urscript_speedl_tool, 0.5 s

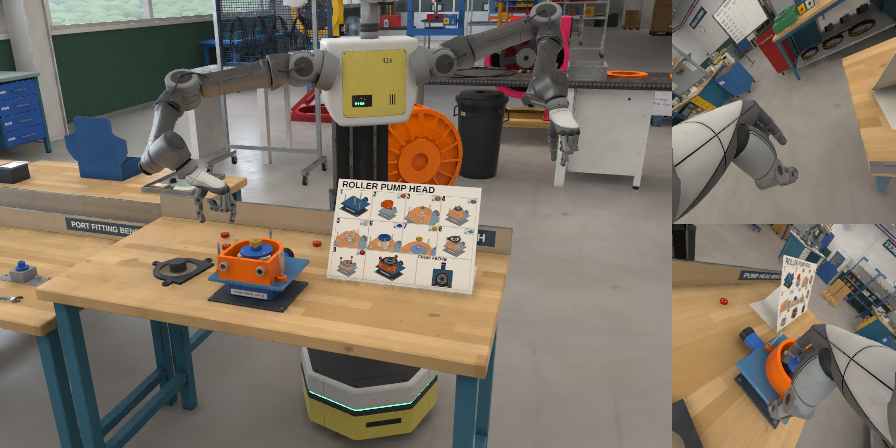R -348 583 1609, 0 100 -1, 100 0 -2, 43, tips 12 10 134, 16 91 135, 6 47 80, -11 44 71. L 655 478 1771, -1 100 0, -18 0 98, 24, tips 14 -23 134, 16 -79 135, 7 -47 80, -11 -44 72. Base. Camera 1638, -1 35 93, 100 2 0

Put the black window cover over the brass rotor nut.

speedl(in_tool([0.112, -0.189, 0.085, -0.01, 0.00, -0.55]), a=5) # right
rq_move(150) # right
set_thumb([0.000, 0.000, 0.000]) # right
set_index([0.000, 0.000, 0.000]) # right
set_middle([0.000, 0.000, 0.000]) # right
set_ring([0.000, 0.000, 0.000]) # right
speedl(in_tool([0.000, 0.000, 0.000, 0.00, 0.00, 0.00]), a=5) # left
rq_move(196) # left
set_thumb([0.000, 0.000, 0.000]) # left
set_index([0.000, 0.000, 0.000]) # left
set_middle([0.000, 0.000, 0.000]) # left
set_ring([0.000, 0.000, 0.000]) # left
set_base([0.000, 0.000, 0.000])
